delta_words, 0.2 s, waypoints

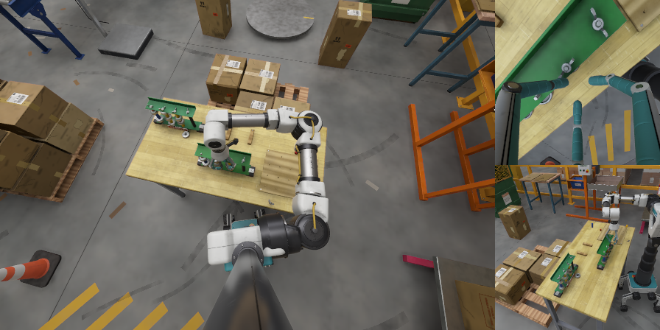R -120 857 331, 0 100 0, 6 0 -100, 40, tips 0 -23 198, 24 14 200, -25 14 199. Base. Camera 1046, 0 93 36, 100 0 0

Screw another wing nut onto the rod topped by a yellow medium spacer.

R right 7 down 1 away 16 tipaway 0 open 3t500496501i500500500m500500500 B500500500
